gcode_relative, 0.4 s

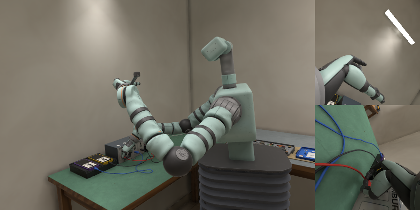R 613 -30 28, 32 -14 -94, 40 92 0, 0, tips 15 30 90, 17 43 92, 6 38 53. L 454 215 496, -7 -100 5, -98 6 -20, 61, tips 13 11 103, 13 -89 104, 5 -37 63. Base. Camera 26 1182 566, 29 -94 -17, -96 -29 -5

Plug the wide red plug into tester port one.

T1 G91 G1 X-2.0 Y1.5 Z0.5
T1 M100 (thumb) -0.2 -2.2 0.5
T1 M100 (index) -0.1 1.4 1.4
T2 G91 G1 X-0.9 Y0.4 Z0.3 A0.0 B0.0 C0.0 S60.5
